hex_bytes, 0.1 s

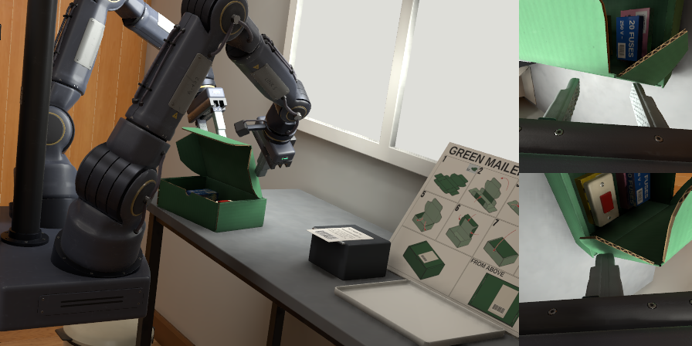R 54 384 1811, -17 80 58, -45 -58 68, 0. L -60 366 1967, 34 83 -44, -47 56 69, 60. Base. Camera 524, 3 21 98, 99 -13 0

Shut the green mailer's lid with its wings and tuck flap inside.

800800800800800800FFC8047FF8067EA7F97EF748800800800
